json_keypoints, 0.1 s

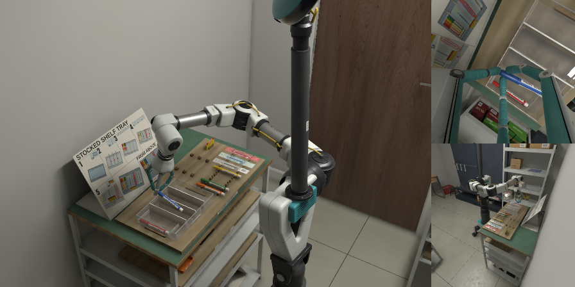R 576 97 135, 29 3 -96, -95 -12 -29, 11, tips 0 -11 199, 11 6 199, -11 6 199. Base. Camera -610 1147 1491, 52 -62 -59, -77 -64 0
{"arm": {"points": [540.5, 93.7, 249.7, 590.3, 99.4, 139.6, 560.7, 95.5, 130.4], "thumb": [0.0, -10.7, 198.7], "index": [10.9, 6.0, 199.4], "middle": [-11.2, 6.3, 199.5]}, "base": [0.0, 0.0, 0.000]}

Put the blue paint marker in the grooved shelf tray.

{"arm": {"points": [538.4, 123.7, 246.6, 586.9, 129.8, 136.6, 568.2, 127.4, 130.0], "thumb": [0.0, -7.3, 197.7], "index": [1.9, 2.6, 196.4], "middle": [-1.3, 2.8, 196.4]}, "base": [-0.1, 0.0, 0.000]}
